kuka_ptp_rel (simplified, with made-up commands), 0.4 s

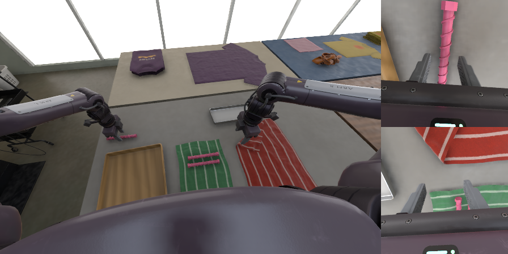R joints 101 67 -114 118 -76 -3 49, 398 -294 924, 0 0 -100, -100 0 0, 64. L joints 91 44 -122 74 -59 9 31, 540 333 832, 0 0 -100, 100 -2 0, 46. Torso joints 761. Base. Head -8 56. Camera 127 -10 1460, 55 -8 -83, -14 -99 0

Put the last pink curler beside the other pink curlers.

R: PTP_REL {A1 -0.10, A2 -0.07, A3 -0.05, A4 -0.10, A5 0.12, A6 -0.06, A7 -0.04}
L: PTP_REL {A1 -2.48, A2 -0.90, A3 0.50, A4 -2.05, A5 1.37, A6 -0.38, A7 -0.64}
